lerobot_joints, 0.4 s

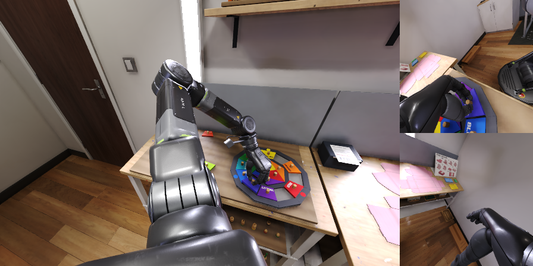R joints 20 128 27 91 125 -90 17, 313 -386 552, 0 0 -100, 100 0 0, 96, tips 15 -12 123, 21 106 124, 4 106 125, -13 107 122, -28 104 102. L joints 9 108 -42 109 -30 43 94, 287 415 66, -11 -6 -99, -50 86 0, 5, tips 15 -36 124, 24 -56 126, 7 -56 125, -9 -41 63, -21 -39 57. Torso joints 275. Base. Head 79 36. Camera 33 86 581, 12 80 -59, 98 -19 -5
{"right_j1.pos": 19.8, "right_j2.pos": 128.1, "right_j3.pos": 26.6, "right_j4.pos": 91.5, "right_j5.pos": 125.3, "right_j6.pos": -90.2, "right_j7.pos": 17.3, "right_grip.pos": 100, "right_thumb_x.pos": 14.9, "right_thumb_y.pos": -12.0, "right_thumb_z.pos": 123.1, "right_index_x.pos": 21.1, "right_index_y.pos": 105.6, "right_index_z.pos": 124.2, "right_middle_x.pos": 3.9, "right_middle_y.pos": 106.3, "right_middle_z.pos": 125.3, "right_ring_x.pos": -12.6, "right_ring_y.pos": 106.7, "right_ring_z.pos": 121.6, "right_little_x.pos": -28.2, "right_little_y.pos": 104.3, "right_little_z.pos": 102.2, "left_j1.pos": 8.9, "left_j2.pos": 108.4, "left_j3.pos": -42.0, "left_j4.pos": 108.9, "left_j5.pos": -30.1, "left_j6.pos": 43.4, "left_j7.pos": 94.4, "left_grip.pos": 5, "left_thumb_x.pos": 15.0, "left_thumb_y.pos": -35.9, "left_thumb_z.pos": 124.2, "left_index_x.pos": 23.9, "left_index_y.pos": -55.6, "left_index_z.pos": 125.6, "left_middle_x.pos": 6.6, "left_middle_y.pos": -55.9, "left_middle_z.pos": 125.4, "left_ring_x.pos": -9.5, "left_ring_y.pos": -41.0, "left_ring_z.pos": 63.1, "left_little_x.pos": -20.9, "left_little_y.pos": -39.2, "left_little_z.pos": 57.4, "t1.pos": 275.4, "forward.pos": 0.0, "left.pos": 0.0, "turn_left.pos": 0.0, "pan.pos": 79.1, "tilt.pos": 35.6}

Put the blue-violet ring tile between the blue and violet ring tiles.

{"right_j1.pos": 19.8, "right_j2.pos": 128.0, "right_j3.pos": 26.6, "right_j4.pos": 91.5, "right_j5.pos": 125.3, "right_j6.pos": -90.2, "right_j7.pos": 17.3, "right_grip.pos": 100, "right_thumb_x.pos": 14.9, "right_thumb_y.pos": -12.0, "right_thumb_z.pos": 123.1, "right_index_x.pos": 21.1, "right_index_y.pos": 105.6, "right_index_z.pos": 124.3, "right_middle_x.pos": 3.9, "right_middle_y.pos": 106.3, "right_middle_z.pos": 125.3, "right_ring_x.pos": -12.6, "right_ring_y.pos": 106.7, "right_ring_z.pos": 121.6, "right_little_x.pos": -28.2, "right_little_y.pos": 104.3, "right_little_z.pos": 102.2, "left_j1.pos": 9.0, "left_j2.pos": 105.6, "left_j3.pos": -42.7, "left_j4.pos": 106.4, "left_j5.pos": -29.4, "left_j6.pos": 45.1, "left_j7.pos": 92.2, "left_grip.pos": 0, "left_thumb_x.pos": 15.1, "left_thumb_y.pos": -39.4, "left_thumb_z.pos": 123.2, "left_index_x.pos": 23.4, "left_index_y.pos": -54.0, "left_index_z.pos": 125.2, "left_middle_x.pos": 6.5, "left_middle_y.pos": -53.8, "left_middle_z.pos": 124.4, "left_ring_x.pos": -9.5, "left_ring_y.pos": -41.0, "left_ring_z.pos": 63.3, "left_little_x.pos": -20.7, "left_little_y.pos": -39.2, "left_little_z.pos": 57.9, "t1.pos": 275.4, "forward.pos": 0.0, "left.pos": -0.1, "turn_left.pos": 0.0, "pan.pos": 79.1, "tilt.pos": 35.6}
